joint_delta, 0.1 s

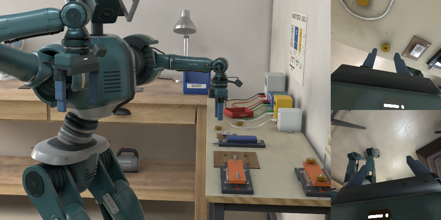R joints 35 115 -8 124 -57 101 -153, 262 -392 1096, 0 0 -100, 0 -100 0, 110. L joints 104 122 -106 105 -98 88 18, 188 605 860, 0 -1 -100, 57 -82 1, 49. Torso joints 347. Base. Camera 1087 -1418 1362, -48 85 -21, 87 50 1

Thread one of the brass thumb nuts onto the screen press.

R499500501500500500500500 L499500494498499494504500 B500500500
